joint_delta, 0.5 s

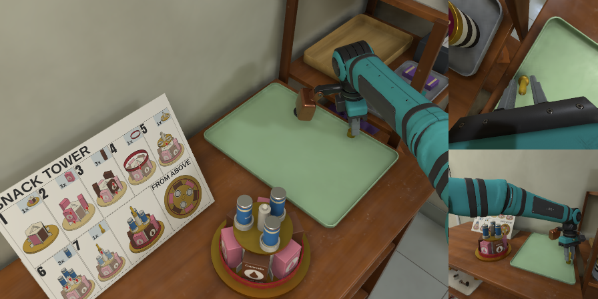R joints 31 24 81 -12 77 -78, 744 -457 40, -14 -16 -98, -77 64 0, 29. Camera 305 364 918, 51 -42 -75, -64 -77 -1

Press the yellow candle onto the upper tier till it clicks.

R500501499501502505479
